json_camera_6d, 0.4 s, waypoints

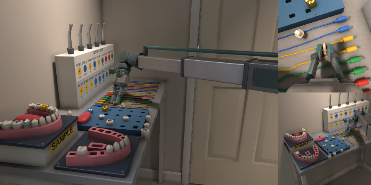R -117 42 1122, -24 93 -28, -90 -10 43, 15. Base. Camera 1241, -1 -96 -30
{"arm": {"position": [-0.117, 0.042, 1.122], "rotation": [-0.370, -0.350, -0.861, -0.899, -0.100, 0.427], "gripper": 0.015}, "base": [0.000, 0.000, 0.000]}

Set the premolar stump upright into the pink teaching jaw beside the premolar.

{"arm": {"position": [-0.116, 0.006, 1.109], "rotation": [-0.375, -0.340, -0.863, -0.899, -0.096, 0.428], "gripper": 0.013}, "base": [0.000, 0.000, 0.000]}
